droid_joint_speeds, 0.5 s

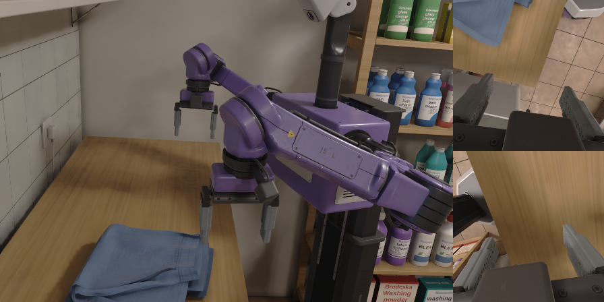R joints 126 59 84 126 -22 -115 39, 367 -169 1102, 4 9 -100, 92 -39 0, 92. L joints 109 68 95 87 -19 -146 -21, 492 401 1112, -2 -9 -100, -97 23 0, 94. Torso joints 724. Base. Camera 787 987 1492, -39 -86 -34, -92 39 8

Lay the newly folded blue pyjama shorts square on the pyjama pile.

[0.00, 0.00, 0.00, 0.00, 0.00, 0.00, 0.00, 0.02, 0.00, 0.01, 0.01, 0.02, -0.01, 0.01, 0.00, 0.00, 0.000, 0.000, 0.000, 0.000]
